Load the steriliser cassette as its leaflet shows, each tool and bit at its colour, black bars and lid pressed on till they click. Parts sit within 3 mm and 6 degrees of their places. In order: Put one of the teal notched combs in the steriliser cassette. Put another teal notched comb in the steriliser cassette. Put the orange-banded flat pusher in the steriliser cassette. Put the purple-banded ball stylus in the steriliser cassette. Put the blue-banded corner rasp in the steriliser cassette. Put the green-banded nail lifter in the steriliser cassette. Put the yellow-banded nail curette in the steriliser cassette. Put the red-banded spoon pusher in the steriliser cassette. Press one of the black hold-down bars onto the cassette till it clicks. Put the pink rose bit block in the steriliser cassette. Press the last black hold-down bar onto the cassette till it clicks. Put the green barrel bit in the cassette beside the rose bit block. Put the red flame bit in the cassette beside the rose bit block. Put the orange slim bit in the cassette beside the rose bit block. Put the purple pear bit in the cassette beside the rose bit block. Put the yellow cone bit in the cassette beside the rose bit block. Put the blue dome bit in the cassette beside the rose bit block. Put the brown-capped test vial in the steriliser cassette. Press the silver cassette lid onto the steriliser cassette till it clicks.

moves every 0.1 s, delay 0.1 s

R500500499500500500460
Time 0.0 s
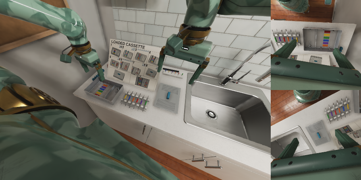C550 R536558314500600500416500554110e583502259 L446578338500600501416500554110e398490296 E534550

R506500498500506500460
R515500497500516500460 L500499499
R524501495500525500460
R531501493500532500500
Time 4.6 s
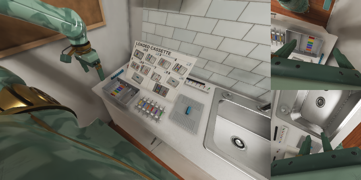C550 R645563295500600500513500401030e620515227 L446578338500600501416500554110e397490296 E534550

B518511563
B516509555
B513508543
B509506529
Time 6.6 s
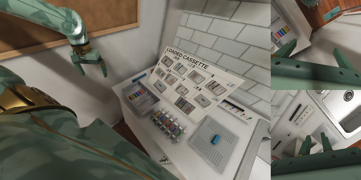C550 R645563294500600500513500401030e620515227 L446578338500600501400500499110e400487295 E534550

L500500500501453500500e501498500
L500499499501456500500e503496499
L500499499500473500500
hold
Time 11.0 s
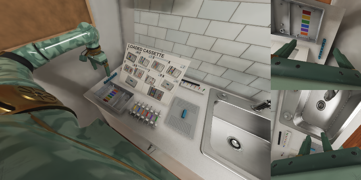C550 R645563295500600500513500401030e620515226 L445592362500600500416500555110e392547315 E534550

R499500499 L500500500500500500460
R491502495500503500500 L501501508500500500460
R480504489500506500500 L501503518500500500460
R467507482500509500500 L502505530500499501460
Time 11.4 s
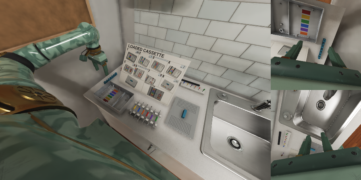C550 R643563294500600500512500401030e621515225 L445592364500600500417500555070e393549315 E534550

R457510477500512500500 L503507540500499501473
R452511474500514501500 L504508544
R450512473500515501500 L503508544
R449512472500515501500 L502505535
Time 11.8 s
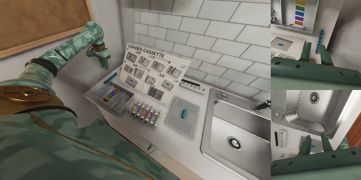C550 R626568284501600500495500400030e625517212 L446595380500600499416501554028e406559324 E534550

R448512472500514501500 L502504525
R450511472500514501500 L501502514
R453511474500514501500
R461509479499511502500
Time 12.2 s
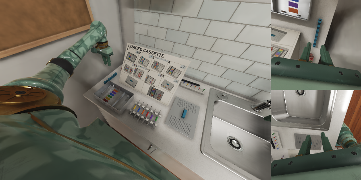C550 R605573272501600501473501404030e627521203 L447597392500600499416501554028e417562329 E534550

R472507484499508502500
R485504491
R494502496
hold
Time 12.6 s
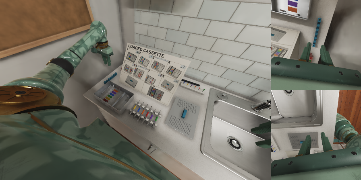C550 R593576265500600500461500408030e628523202 L447597392500600499416500554028e417562329 E534550

R500499500500500500500
R500499500
R500503500e501506501 L500504500e497499500
R500512500e503520503 L500512500e492500501
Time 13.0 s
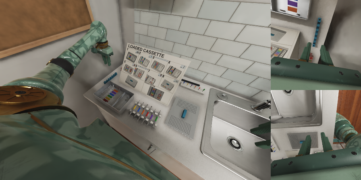C550 R592576265500600500461500408030e628523202 L447597392500600500416500554028e417562329 E534550

R500520500e504533504 L499519500e490504502
R500525501e505538505 L500524500e491509502
R500525500e505537505 L500525500500500500500e493512502
R500523499e504535504 L500524500e494514502
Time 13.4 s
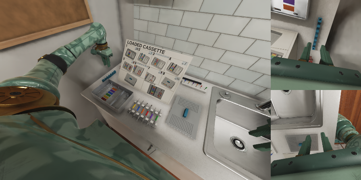C550 R591578264500600500461500408030e628527202 L446599390499600499416500554028e412556328 E534550

R500521499e504533504 L499520499e494514502
R500516500e504530505 L499515499e494513502
R500507499500501500500e502520504
R499501499e501509502
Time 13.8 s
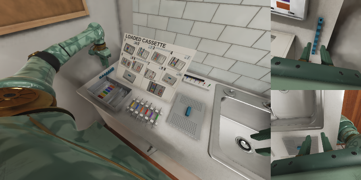C550 R589576261500600500461500408030e628532201 L444597387499600500416500554028e408552326 E534550

hold
hold
hold
L499511499
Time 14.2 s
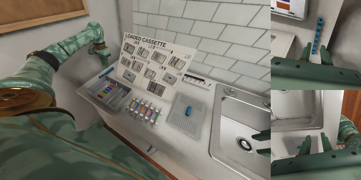C550 R589576261500600500461500408030e629534201 L444597387500600500416500554028e407552326 E534550

L497522497501499500500
L497528497
L498529498500499499500
L500525499500499499500
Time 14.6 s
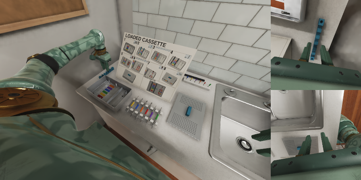C550 R589576261500600500461500408030e629534201 L443606386500600500415500553028e406555325 E534550

L500518500
L500512500
L500508500
L500504499
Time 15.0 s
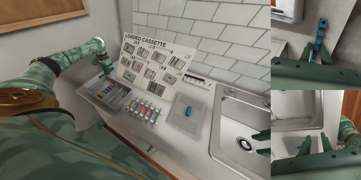C550 R589576261500600500461500408030e629534201 L443614387500600500415500552028e407558324 E534550

hold
hold
L499499500500500500472
L499500500
hold
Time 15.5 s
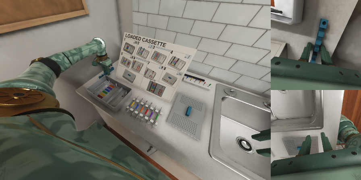C550 R589576261500600500461500408030e629534201 L443615386500600500415500552022e406558324 E534550

hold
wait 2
L500486500
L500471497
L500463483
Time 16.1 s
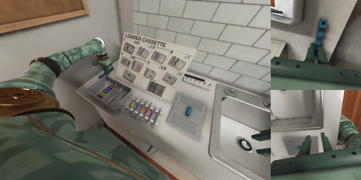C550 R589576261500600500461500408030e629534201 L443612386500600500415500552011e406557324 E534550

L501464466
L500476451
L500491441499501500500
L501500438
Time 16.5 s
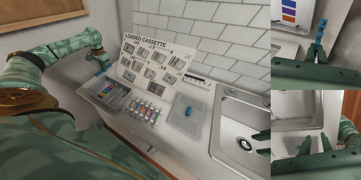C550 R589576261500600500461500408030e629534201 L443599374500600502415499553011e396548318 E534550

L501503441498501499500
L501503452
L500502466
L500502482
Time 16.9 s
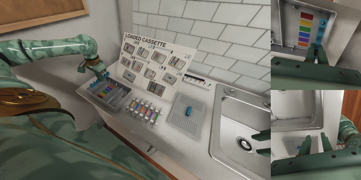C550 R589576261500600500461500408030e629534201 L444599352500600502416499554011e386536308 E534550

hold
L500500499
hold
hold
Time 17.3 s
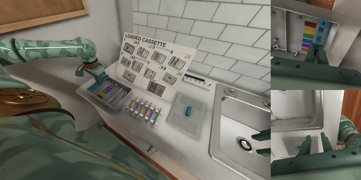C550 R589576261500600500461500408030e629534201 L444600345500600500416500554011e385534306 E534550

L500500502
L501501504
L501503502
L500504500
L500505499
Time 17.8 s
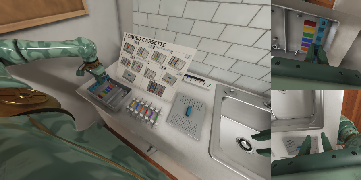C550 R589576261500600500461500408030e629534201 L445601346500600500416500554011e385535306 E534550

L500505499
L500505500
L500505500
L500505499
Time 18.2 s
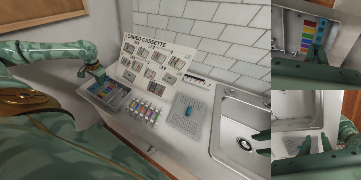C550 R589576261500600500461500408030e629534201 L445603346500600500416500554011e385535307 E534550

L499505499
L499505500
L500505500
L500505500
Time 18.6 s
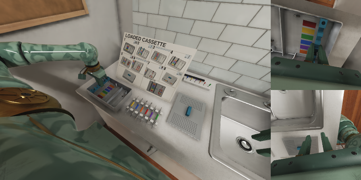C550 R589576261500600500461500408030e629534201 L444605346500600500416500554011e386536307 E534550

L500505500
L500505499
L500506499
L500505499
